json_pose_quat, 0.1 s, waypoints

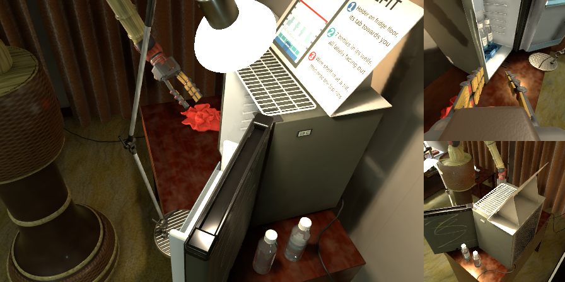R 619 -276 1007, 20 -82 -54, -97 -23 -1, 56. Base. Camera 29 -1134 1780, 46 56 -69, 80 -60 5
{"arm": {"position": [0.619, -0.276, 1.007], "rotation": [0.293, 0.685, -0.549, 0.379], "gripper": 0.056}, "base": [0.000, 0.000, 0.000]}

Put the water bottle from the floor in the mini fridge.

{"arm": {"position": [0.637, -0.197, 1.005], "rotation": [0.313, 0.653, -0.591, 0.356]}, "base": [-0.001, 0.000, 0.000]}
